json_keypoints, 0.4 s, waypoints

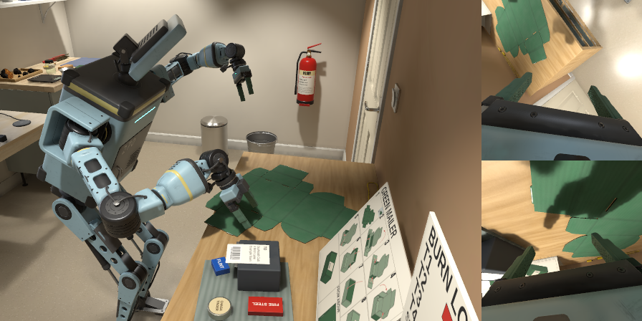R 604 -219 911, 55 1 -83, -2 100 0, 110. L 446 442 1087, 35 -40 -85, -47 71 -53, 110. Base. Camera 800 -1206 1605, -20 87 -45, 97 23 0
{"right": {"points": [537.4, -220.1, 1010.7, 604.6, -283.6, 910.3, 602.5, -153.6, 910.9]}, "left": {"points": [403.9, 489.2, 1189.2, 415.7, 487.8, 1053.3, 476.4, 395.4, 1121.7]}, "base": [0.0, 0.0, 0.000]}

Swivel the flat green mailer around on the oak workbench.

{"right": {"points": [538.0, -220.1, 1010.2, 605.0, -283.7, 909.7, 603.0, -153.7, 910.3]}, "left": {"points": [453.4, 509.9, 1113.3, 465.8, 481.3, 980.5, 537.8, 414.1, 1065.3]}, "base": [0.1, -0.1, 0.000]}
